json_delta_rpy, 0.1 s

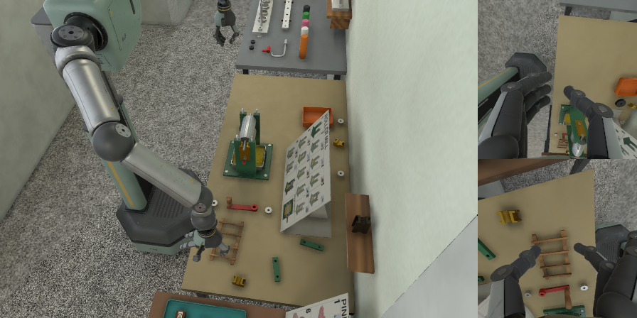R 482 -549 101, 0 -1 -100, -99 15 0, 54, tips 0 -37 145, 23 103 129, 0 35 147, -23 102 130. L 391 366 324, 0 -1 -100, 100 0 0, 20, tips 0 20 145, 23 -18 147, 0 -18 147, -23 -18 147. Base. Camera 710 -1050 1277, -13 61 -78, 99 15 -5

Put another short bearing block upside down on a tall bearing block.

{"right": {"position": {"x": -0.5, "y": 0.4, "z": 0.5}, "grip": 0.42}, "left": {"position": {"x": -0.6, "y": 0.5, "z": 0.0}}, "base": {"forward": 3.9, "left": -2.4, "turn_left": 0.0}}
